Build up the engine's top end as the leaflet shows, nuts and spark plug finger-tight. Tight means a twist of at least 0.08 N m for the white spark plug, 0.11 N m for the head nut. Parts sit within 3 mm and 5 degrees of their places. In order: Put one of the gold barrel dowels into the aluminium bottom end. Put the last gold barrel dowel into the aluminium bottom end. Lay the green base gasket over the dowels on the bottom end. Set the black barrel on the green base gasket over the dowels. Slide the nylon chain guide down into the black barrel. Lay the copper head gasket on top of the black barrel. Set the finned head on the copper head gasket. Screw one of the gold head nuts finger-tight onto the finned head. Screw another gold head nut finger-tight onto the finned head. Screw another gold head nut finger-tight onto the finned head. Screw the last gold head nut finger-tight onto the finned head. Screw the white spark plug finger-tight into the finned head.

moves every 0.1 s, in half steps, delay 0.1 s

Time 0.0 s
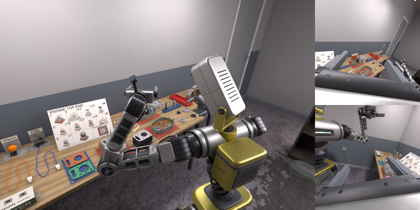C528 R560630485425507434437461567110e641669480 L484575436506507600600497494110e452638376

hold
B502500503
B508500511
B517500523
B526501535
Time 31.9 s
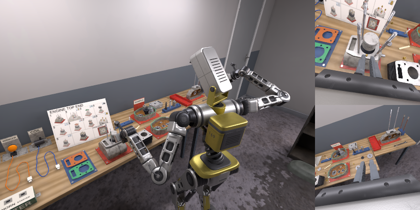C528 R628612576454557568583500556013e706612501 L437685473454569555576500565014e508676394

L447476434500500500540
L429492435500500500540
L419506437500500500540
L417518436500500502522
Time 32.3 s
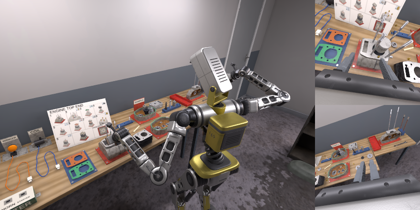C528 R628612576454557568583500556013e706612500 L427680460454569555576500565088e505672391

L418530441
L420538443
L424548445
L428556445502498502500
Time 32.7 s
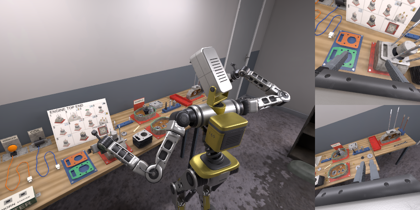C528 R628612576454557568583500556013e706612500 L409686447454569556577500564110e499669392

L434564449
L440568453
L455564466e469502531
L473554479
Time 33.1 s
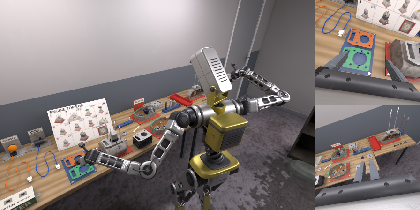C528 R628612576454557568583500556013e706612500 L394699437453568556576499565110e491667396

L488532490
L496510496
hold
hold
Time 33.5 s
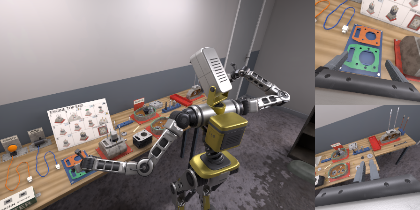C528 R628612576454557568583500556013e705612501 L390706434453568556576500565110e488668400

hold
L492514510
L483528521
L479536525
L481536521500502500500
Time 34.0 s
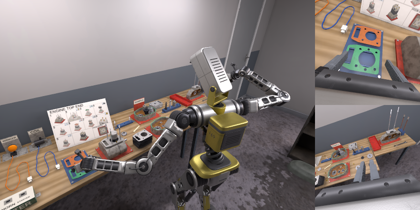C528 R628612576454557568583500556013e705612501 L389709436453568556576500565110e487668402

L489536514
L496536506
L500524500
hold
